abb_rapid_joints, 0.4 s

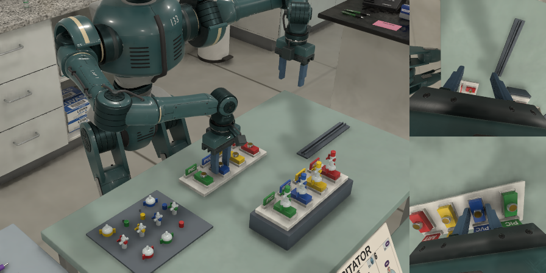R joints 85 11 -98 94 -96 82 72, 410 22 32, 0 0 -100, 20 -98 0, 35. L joints 125 81 -111 124 -78 98 -36, 340 344 187, 0 -1 -100, 98 19 0, 60. Torso joints 420. Base. Camera 1382 -754 946, -67 50 -55, 59 81 1
T_ROB_R: MoveAbsJ [84.9,11.1,-97.7,94.0,-95.7,82.0,72.2], vmax, fine, tool0;
T_ROB_R: g_MoveTo 34.6;
T_ROB_L: MoveAbsJ [125.2,81.2,-111.3,124.1,-77.9,97.8,-36.3], vmax, fine, tool0;
T_ROB_L: g_MoveTo 60.4;
Set_torso [420.3];
Set_base [0.0,0.0,0.0];

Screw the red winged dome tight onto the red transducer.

T_ROB_R: MoveAbsJ [85.2,11.3,-97.4,94.4,-95.5,82.2,72.3], vmax, fine, tool0;
T_ROB_R: g_MoveTo 35.8;
Set_base [-0.2,0.1,0.0];
